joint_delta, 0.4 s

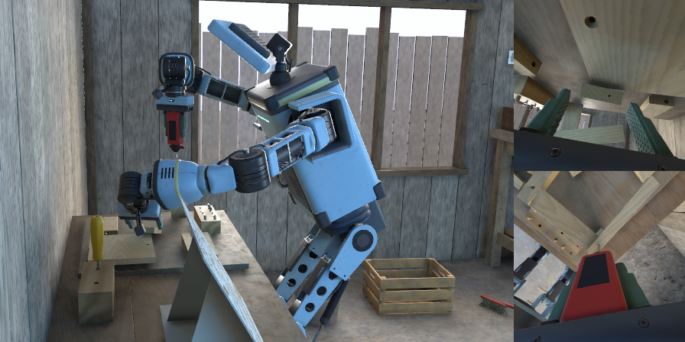R joints 133 14 -84 93 -72 100 -157, 447 -13 1099, -1 -2 -100, 85 -53 0, 42. L joints 98 46 -83 66 129 -79 87, 556 243 874, -19 -71 -68, 97 -26 -1, 72. Torso joints 417. Base. Camera 626 1995 1405, -21 -95 -21, -98 21 2

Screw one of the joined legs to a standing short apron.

R501499499499500502500488 L487493500511493521505500 B500500500
